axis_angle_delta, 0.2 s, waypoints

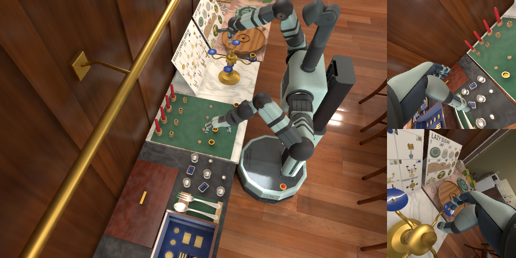R 449 -357 282, 0 0 -100, 6 -100 0, 43, tips 13 11 104, 20 67 105, 6 67 105, -8 34 55. L 424 370 354, 0 0 -100, -100 -1 0, 81, tips 13 10 103, 18 -89 104, 3 -89 105, -11 -90 102. Base. Camera 388 1034 1344, 12 -55 -83, -98 -19 -2

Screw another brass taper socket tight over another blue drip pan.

right position: 2.4 3.5 -1.0; rotation: 0.00 0.01 1.00 8.2; thumb: 0.0 0.0 0.0; index: 0.1 0.0 0.0; middle: 0.0 0.0 0.0; ring: 0.0 0.0 0.0
left position: 0.0 0.0 0.0; rotation: -0.21 0.41 -0.89 0.4
base: 0.0 0.0 0.0
